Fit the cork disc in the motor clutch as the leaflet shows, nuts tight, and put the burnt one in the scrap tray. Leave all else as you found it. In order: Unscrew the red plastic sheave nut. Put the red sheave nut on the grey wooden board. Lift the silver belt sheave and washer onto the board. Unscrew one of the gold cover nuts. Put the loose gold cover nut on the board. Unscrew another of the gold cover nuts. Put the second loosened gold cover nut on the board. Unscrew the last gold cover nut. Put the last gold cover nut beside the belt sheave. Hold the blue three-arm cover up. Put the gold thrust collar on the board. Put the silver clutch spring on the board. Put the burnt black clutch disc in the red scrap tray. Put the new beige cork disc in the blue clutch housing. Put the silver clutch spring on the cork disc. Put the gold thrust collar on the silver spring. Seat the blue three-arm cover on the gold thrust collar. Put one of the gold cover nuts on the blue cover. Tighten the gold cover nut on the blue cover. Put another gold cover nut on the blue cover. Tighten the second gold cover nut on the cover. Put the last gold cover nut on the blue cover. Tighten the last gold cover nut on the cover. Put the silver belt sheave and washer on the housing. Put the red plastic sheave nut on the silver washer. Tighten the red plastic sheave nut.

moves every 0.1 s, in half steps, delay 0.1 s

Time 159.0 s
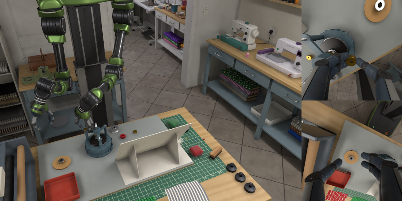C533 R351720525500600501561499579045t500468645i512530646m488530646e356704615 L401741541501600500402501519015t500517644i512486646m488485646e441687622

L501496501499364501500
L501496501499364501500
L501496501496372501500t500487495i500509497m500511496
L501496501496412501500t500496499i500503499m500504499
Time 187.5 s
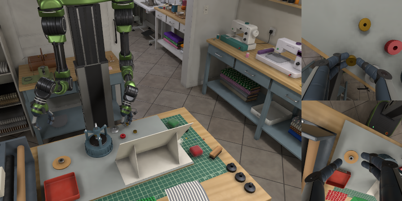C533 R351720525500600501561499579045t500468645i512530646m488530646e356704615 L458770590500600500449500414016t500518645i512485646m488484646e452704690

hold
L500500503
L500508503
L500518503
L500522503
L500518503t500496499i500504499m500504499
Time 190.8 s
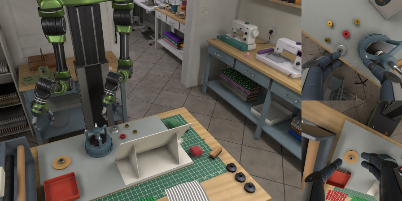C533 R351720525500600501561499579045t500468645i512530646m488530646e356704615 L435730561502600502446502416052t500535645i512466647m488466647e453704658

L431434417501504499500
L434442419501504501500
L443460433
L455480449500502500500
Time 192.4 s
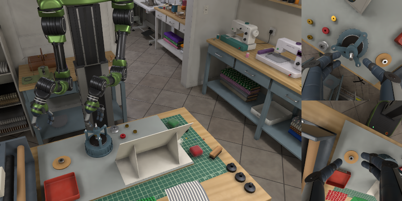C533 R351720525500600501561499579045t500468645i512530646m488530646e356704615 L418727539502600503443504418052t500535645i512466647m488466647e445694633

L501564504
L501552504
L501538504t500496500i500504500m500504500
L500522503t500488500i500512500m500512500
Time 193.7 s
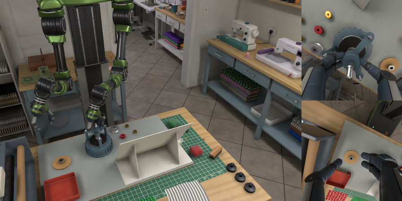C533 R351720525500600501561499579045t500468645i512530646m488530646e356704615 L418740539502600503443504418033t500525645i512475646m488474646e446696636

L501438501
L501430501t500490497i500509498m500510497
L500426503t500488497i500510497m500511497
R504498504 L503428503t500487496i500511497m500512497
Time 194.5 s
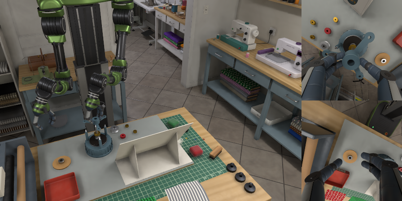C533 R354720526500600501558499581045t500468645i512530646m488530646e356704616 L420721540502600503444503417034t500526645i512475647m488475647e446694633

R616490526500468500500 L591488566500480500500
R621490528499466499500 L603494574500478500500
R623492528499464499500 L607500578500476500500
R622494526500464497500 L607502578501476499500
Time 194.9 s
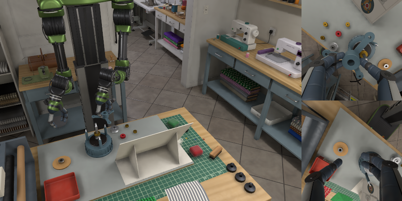C533 R373719529499600501542500591045t500468645i512530646m488530646e358704618 L434718550501600502454503411034t500526645i512475647m488475647e451699642

R622494526501464499500 L606504576501476499500
R622494526501466499500 L607506575501476499500
R622496526500466497500 L606508576501476499500
R619496526500466497500 L600508573500476500500
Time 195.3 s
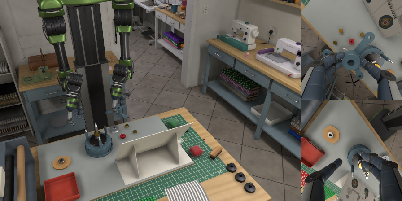C533 R395718534499600501521499598045t500468645i512530646m488530646e362704617 L453719564501600503468503405034t500526645i512475647m488475647e456703655

R605498523499470499500 L582506560500480500500
R586502519499476499500 L560504545501486499500
R556510514500484497500 L534502525501492499500
R531516507501490499500
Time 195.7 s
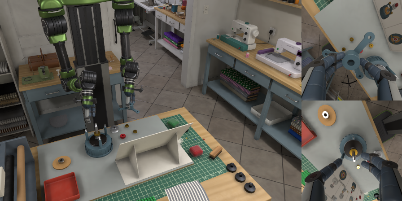C533 R415718538499600500502500600045t500468645i512530646m488530646e367703614 L469720575500600503480503402034t500526645i512475647m488475647e457705666

R513514502
R504508502
hold
hold
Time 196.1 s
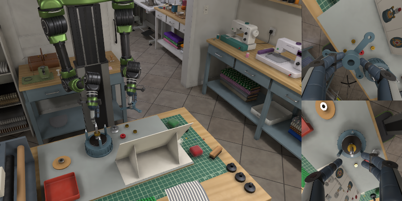C533 R419720539499600501498499600045t500468645i512530646m488530646e368703614 L470721576500600503482503402034t500526645i512475647m488475647e457705667

hold
R497516503
R496534501
R496554501
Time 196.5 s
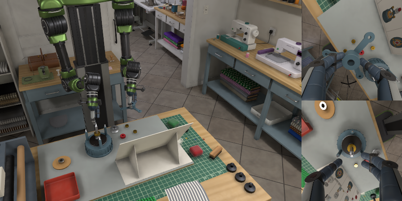C533 R419722539500600501498499600045t500468645i512530646m488530646e367703615 L470721577500600503482503402034t500526645i512475647m488475647e457705667

R496564501
R499568501499498499500
R499570501
R500570503
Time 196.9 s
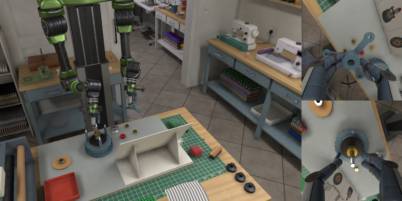C533 R419733539500600501497499600045t500468645i512530646m488530646e365704618 L470721576500600503482503402034t500526645i512475647m488475647e457705667

R500564503
R498552504
R497538503t500504500i500496500m500496500
R499522501t500512500i500489500m500489500
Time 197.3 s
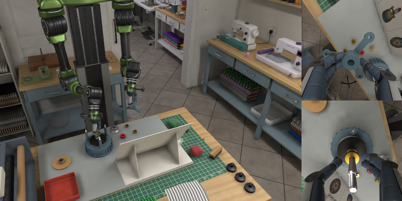C533 R419745539500600501497499600045t500468645i512530646m488530646e362704620 L470721576500600503482503402034t500526645i512475647m488475647e457705667

R499510501i500489500m500489500
Rt500502500i500498500m500498500
R500500503t500505498i500497499m500497499
Rt500511495i500493497m500493497
Rt500513495i500491497m500491497
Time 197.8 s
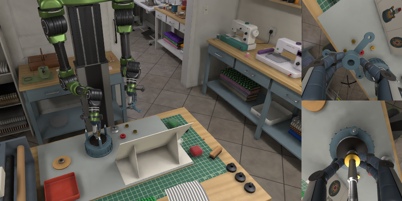C533 R418747539500600500497500600032t500475646i512524647m488524647e362705621 L470721577500600503482503402034t500526645i512475647m488475647e457705667

Rt500513496i500490497m500489497
R500496503
R500480503
R500462503
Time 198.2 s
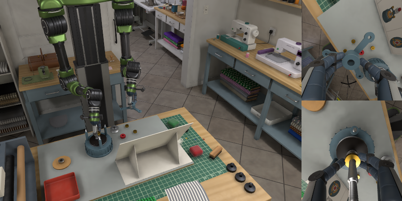C533 R419747539500600501497499600029t500477644i512523646m488524646e362705621 L470721576500600503482503402034t500526645i512475647m488475647e457705667

R500444503
R500436503
R499432501
R499432501
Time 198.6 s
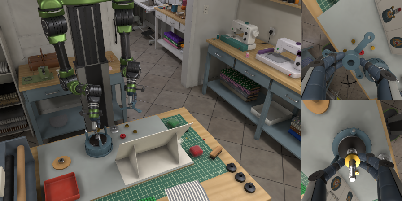C533 R419739539500600500497500600029t500477645i512523646m488523646e363704620 L470721576500600503482503402034t500526645i512475647m488475647e457705667

R499432501
R497436503
R487452504
R472470505
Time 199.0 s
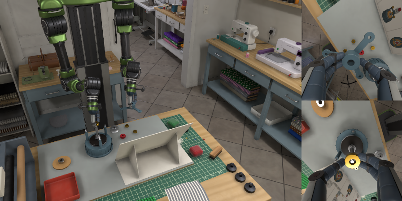C533 R419727539500600500497500600029t500477645i512523646m488524646e365704617 L470721576500600503482503402034t500526645i512475647m488475647e457705667

R443490506
R415504508
R395524510
R388538511
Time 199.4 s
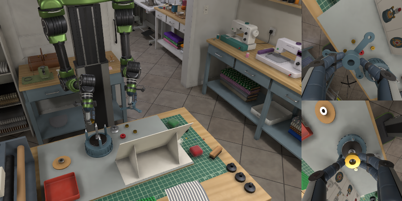C533 R410724540500600500497500600029t500477645i512523646m488524646e362704620 L471721576500600503482503402034t500526645i512475647m488475647e457705667

R393556511
R402570509
R415584508
R426594508
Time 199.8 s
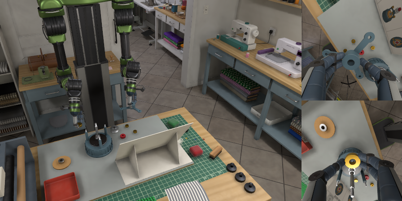C533 R391733541500600501497499600029t500477645i512523646m488524646e354705631 L470720577500600503482503402034t500526645i512475647m488475647e457705667

R440604509
R453610508
R467614506
R479610503
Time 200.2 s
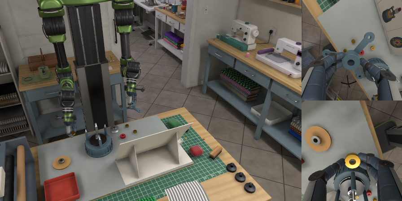C533 R379751541500600501497499600029t500477645i512523646m488524646e351704640 L470721576500600503482503402034t500526645i512475647m488475647e457705666

R489590502
R494566503
R497536503
R500514503
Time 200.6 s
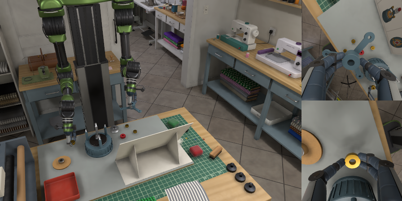C533 R376769542500600501497499600029t500477645i512523646m488524646e351704641 L470721576500600503482503402034t500526645i512475647m488475647e457705666

hold
hold
hold
R500506500
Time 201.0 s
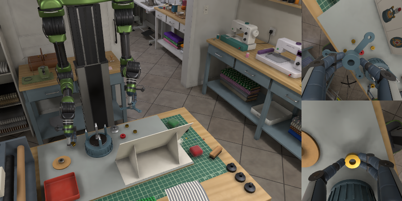C533 R376771542500600501497499600029t500477645i512523646m488524646e351704641 L470720576500600503482503402034t500526645i512475647m488475647e457705666

R500514500
R500516500
R499516501t500509498i500493499m500491498
R500510503500498500500t500503499i500497499m500497499
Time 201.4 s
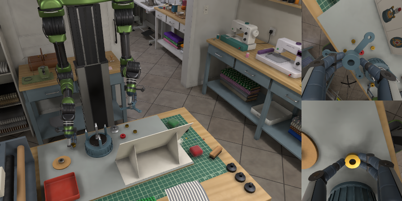C533 R376773541500600501497499600029t500477645i512523646m488524646e351704641 L470721576500600503482503402034t500526645i512475647m488475647e457705666

Rt500499500i500501500m500501500
R501500501500498500500t500498500i500502500m500502500
Rt500497500i500503500m500503500
Rt500496500i500504500m500504500
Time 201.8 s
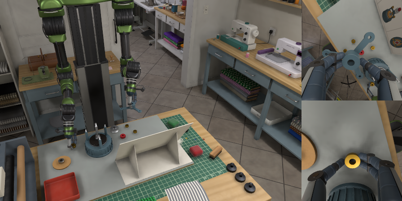C533 R376774541500600501496499600033t500475645i512525646m488525646e351704641 L470720577500600503482503402034t500526645i512475647m488475647e457705666

Rt500492500i500508500m500507500 Li500510497m500513495
Rt500491500i500508500m500508500
R500496503t500500501i500499501m500499501
R500480503t500505500i500496500m500496500
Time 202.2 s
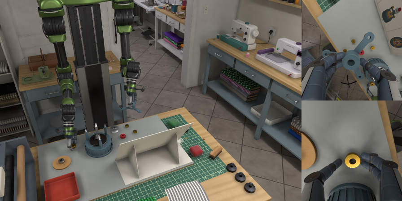C533 R376774541500600501496499600047t500467645i512531646m488531646e351704641 L470721576500600503482503402034t500526645i512475647m488475646e457705666

R506458503501500499500t500510499i500492499m500492499
R524432500500500494500t500510497i500492498m500492498
R547414498500500492500t500501500i500498500m500498500
R565402494502500487500t500500501i500500501m500500501
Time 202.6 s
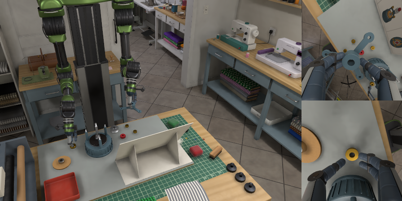C533 R379766541502600501496499600028t500478643i512523645m488523645e351704641 L470720576500600503482503402034t500526645i512475647m488475646e457705666

R574398494502500487500t500496502i500502501m500502501
R579398495503502486500
R579396495503502486500
R579396495503502486500
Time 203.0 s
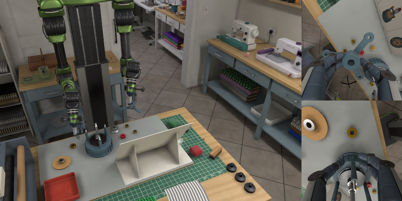C533 R392748540509600502496498600033t500474645i512525646m488525646e352705636 L470721576500600503482503402034t500526645i512475647m488475646e457705666

R579396495502500487500
R582400495502502487500
R581404496502502487500
R571418497502502487500
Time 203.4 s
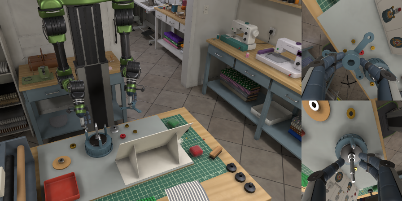C533 R407730539517598503497498600034t500474645i512525646m488525646e356705627 L470721576500600503482503402034t500526645i512475647m488475646e457705666

R557434497502500490500
R537464499502500493500
R520490501
R510504502
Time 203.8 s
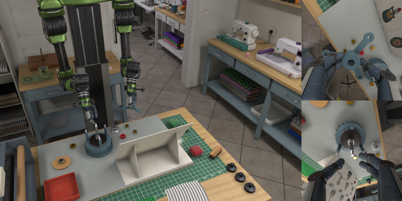C533 R417720539523597504498497600034t500474645i512525646m488525646e362704619 L470721576500600503482503402034t500526645i512475647m488475646e457705667

hold
hold
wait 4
R497500503
hold
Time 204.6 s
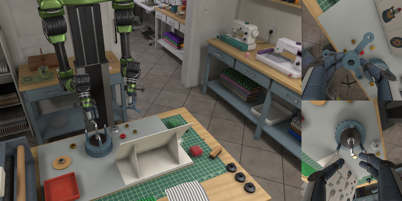C533 R418721539523597504497497600034t500474645i512525646m488525646e362704619 L470721576500600503482503402034t500526645i512475647m488475646e457705667

hold
hold
R499518501
R500540503
R500560503
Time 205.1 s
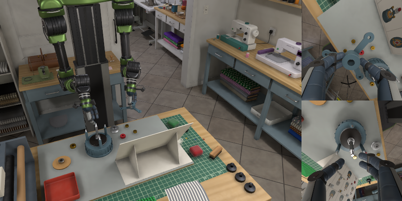C533 R418723539523597504497497600034t500474645i512525646m488525646e362704619 L470721576500600503482503402034t500526645i512475647m488475646e457705667

R500570503
R500576503
R500580503
R500578503
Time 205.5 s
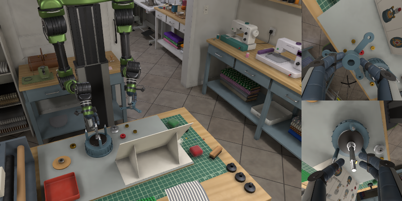C533 R418735539523597504497496600034t500474645i512525646m488525646e359705623 L470721576500600503482503402034t500526645i512475647m488475646e457705667

R500576503
R499562501
R499544501499500499500t500504500i500496500m500496500
R499524501t500511500i500490500m500489500
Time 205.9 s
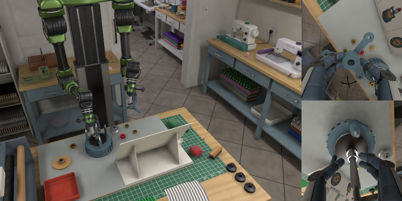C533 R418748539523597504497496600034t500474645i512525646m488525646e357705625 L470721576500600503482503402034t500526645i512475647m488475646e457705667

R498514504t500503500i500498500m500498500
Rt500502500i500498500m500498500
Rt500501500i500499500m500499500
Rt500506498i500496499m500495499 Lm500512497
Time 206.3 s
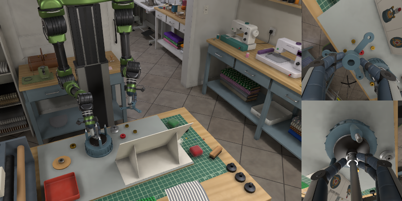C533 R418751539523597504497497600023t500480645i512520646m488520646e357705626 L470721576500600503482503402034t500526645i512475647m488475646e457705667

Rt500503500i500497500m500497500
Rt500501500i500499500m500499500
R500494500t500504499i500497499m500497499
R499478501t500508497i500494498m500494498
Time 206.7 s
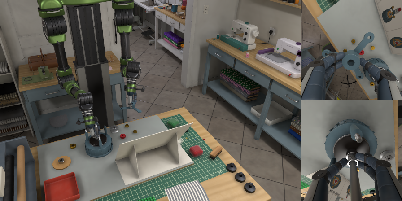C533 R418751539523597504497497600019t500482645i512518646m488518647e357705626 L470721576500600503482503402034t500526645i512475647m488475646e457705667

R499458501t500509497
R499442501i500493498m500493498
R500432503
R500428503i500492498
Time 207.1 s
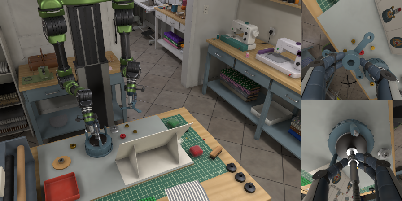C533 R418744539523597504497497600016t500484645i512517646m488517646e357705625 L470721576500600503482503402034t500526645i512475647m488475646e457705667

R501426501i500493498
R500428500
R499428501
R497430500
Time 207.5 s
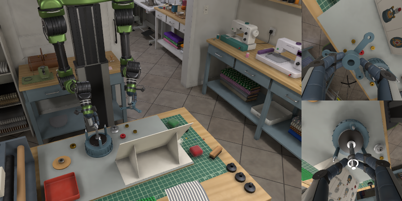C533 R418731539523597504497497600016t500484645i512517646m488516646e359705623 L470721576500600503482503402034t500526645i512475647m488475646e457705667

R496436496
R484454480
R471476459500502500500
R454508436
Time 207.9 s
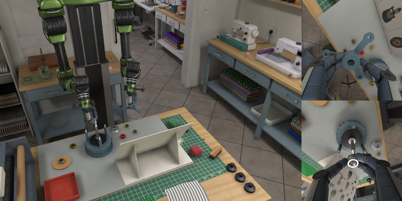C533 R416721536523597504497497600016t500484645i512517646m488516646e362704618 L470721577500600503482503402034t500526645i512475647m488475646e457705667

R445536420500504500500
R440562414
R440576414500504500500
R445590423500504500500
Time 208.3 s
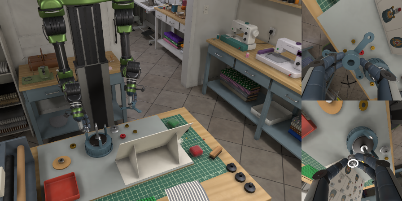C533 R407728522524597504499496600016t500484645i512517646m488516646e362703613 L470721576500600503482503402034t500526645i512475647m488475646e457705667

R452598430
R459606440499504501500
R464614449497504500500
R472618463497506500500
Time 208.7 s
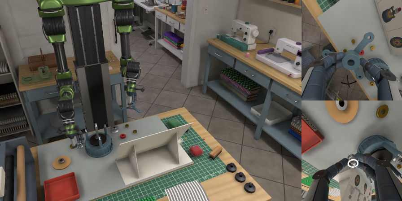C533 R399746509524597504501495600016t500484645i512517646m488516646e362702607 L470721576500600503482503402034t500526645i512475647m488475646e457705667

R480618475
R488600487
R495574494
R499542501
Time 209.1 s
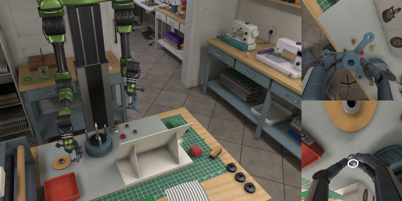C533 R395766504524597504503495600016t500484645i512517646m488516646e361701603 L470721576500600503482503402034t500526645i512475647m488475646e457705667

R500518503499502501500
hold
hold
hold
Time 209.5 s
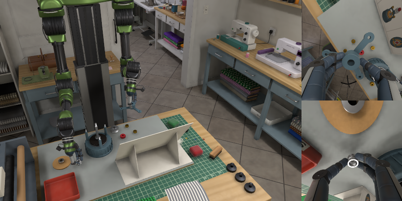C533 R395770504523597503504496600016t500484645i512517646m488516646e362701603 L470721576500600503482503402034t500526645i512475647m488475646e457705667

R501508504
R501518504
R501522504499500501500
R500518503t500506498i500494498m500495498
R500510503500498500500t500502499i500498499m500498499
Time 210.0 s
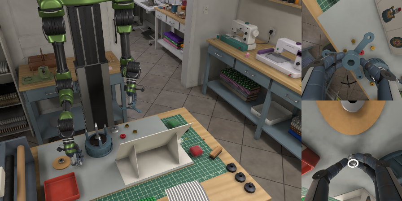C533 R396772504523597503504496600016t500484645i512517646m488516646e362701602 L470721576500600503482503402034t500526645i512475647m488475646e457705667

R499502501500496500500t500499500i500501500m500501500
R499500501500496500500t500498500i500502500m500502500
Rt500497500i500504500m500503500
Rt500496500i500505500m500504500
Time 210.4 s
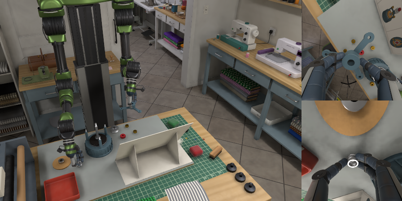C533 R396774504523597503503496600019t500482645i512518646m488518646e362701602 L470720576500600503482503402034t500526645i512475647m488475646e457705667

Rt500493500i500509500m500507500
Rt500494500i500510501
R500496503t500495500i500509501
R500480503i500507501
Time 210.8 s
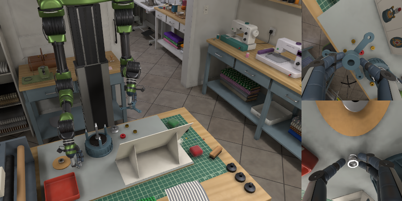C533 R395774504523597503502496600032t500475645i512524646m488524646e362701602 L470721576500600503482503402034t500526645i512475647m488475646e457705667

R500460503t500495500i500507500m500505500
R501436504i500502500
R504420507i500499500
R508402514500498500500
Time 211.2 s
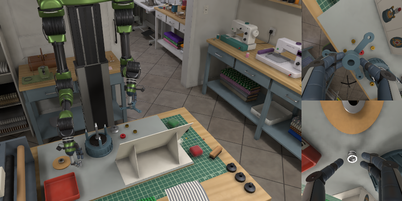C533 R395768504523597503502497600043t500470645i512532646m488528646e362701603 L470721576500600503482503402034t500526645i512475647m488475646e457705667

R513392523501496499500
R521388535
R529390546
R537396558503498500500
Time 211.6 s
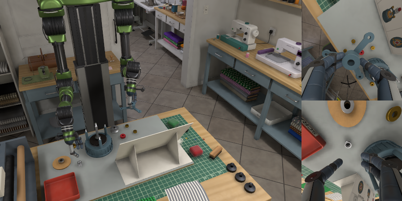C533 R398750507523597503501497600044t500469645i512530647m488530646e361702606 L470721576500600503482503402034t500526645i512475647m488475646e457705667

R541402565503496500500
R547412574 L500498503
R549420580503496500500
R552428586
